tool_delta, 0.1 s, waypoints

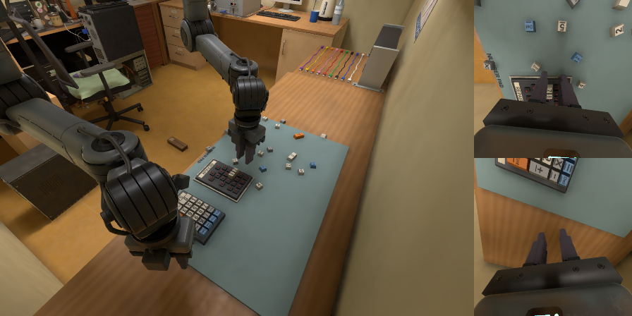R -112 436 159, 0 100 0, 100 0 -3, 28. L 33 470 474, 0 100 0, 75 0 -66, 24. Base. Camera 537, 1 71 70, 100 -2 0

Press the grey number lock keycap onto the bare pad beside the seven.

R501500499500500499500 L599506507500500555504 B500499500
